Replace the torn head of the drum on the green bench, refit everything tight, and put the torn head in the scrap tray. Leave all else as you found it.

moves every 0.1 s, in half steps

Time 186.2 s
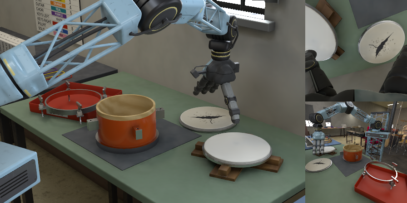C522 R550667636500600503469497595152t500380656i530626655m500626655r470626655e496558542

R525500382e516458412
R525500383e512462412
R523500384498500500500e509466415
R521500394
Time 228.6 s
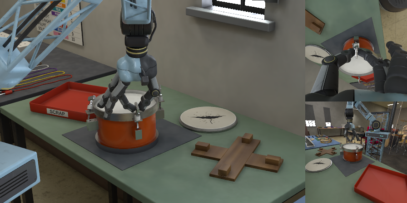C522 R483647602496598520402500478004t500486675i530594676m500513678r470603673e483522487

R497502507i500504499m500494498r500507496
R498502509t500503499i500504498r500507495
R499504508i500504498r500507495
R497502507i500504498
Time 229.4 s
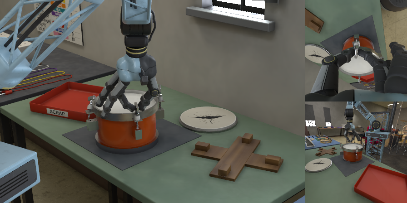C522 R483647604496598520402500478005t500485675i530602672m500513678r470608669e483522490

R499502496
R501502494500504500500
R499502494500528500500
R497502494500556500500
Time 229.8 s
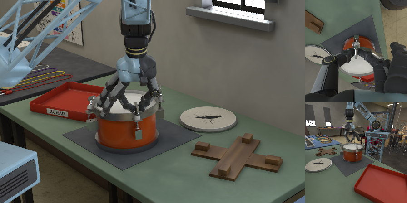C522 R483648603496598520402500480005t500485675i530604672m500513677r470605671e482520490

R496500499500576500500i500501499
R496500499500584500500
R496500499500588500500e415436567
R496498501498588500500
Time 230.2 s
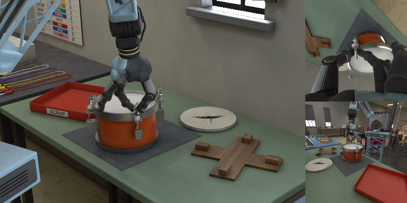C522 R482648603506598520405499531005t500485676i530604671m500513677r470605671e466506501

R496500501498588500500
R496500501500588498500
R496498501500588498500
R498498502500590500500e456486557
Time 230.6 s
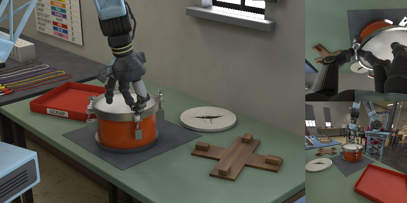C522 R482648603517598511446500584005t500485676i530605671m500513677r470605671e452499515

R498500502500576500500
R498498500500544498500
hold
hold
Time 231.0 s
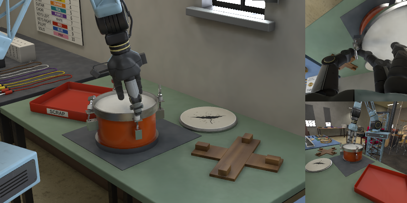C522 R482648603520598504478500598005t500485676i530605671m500513677r470605671e448498521

hold
R498498500
R498496500t500507498m500491497
R498492500t500510496i500497502m500487495r500497502
R498490500i500495503r500494503
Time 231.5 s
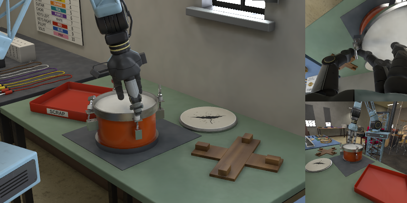C522 R482648603520598504478500598005t500485676i530605671m500513677r470605671e448498521

R500490500t500510496i500494504m500487495r500493504
Ri500493504r500494503
R500494500r500495502
Ri500496502m500487494
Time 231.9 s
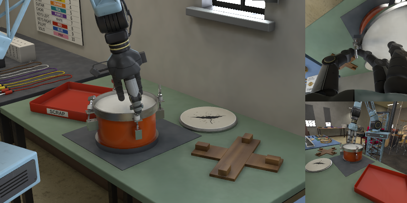C522 R482647603520598504478500597004t500485676i530597675m500512678r470597675e448498520

hold
hold
R500500500
R500502500
R500502500
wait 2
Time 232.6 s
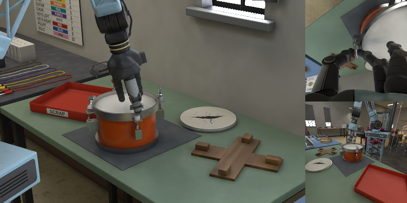C522 R482647603520598504478500597005t500484676i530596676m500513678r470595676e448498520

Rt500505498m500493497
Rt500499500m500499500
Rm500501500
Rt500499500
Rt500499500m500501500
Rt500499500m500501500
Rt500495500i500502499m500505500r500502499
Rt500493500i500515492m500507500r500514493
Rt500495500i500520488m500506500r500517491
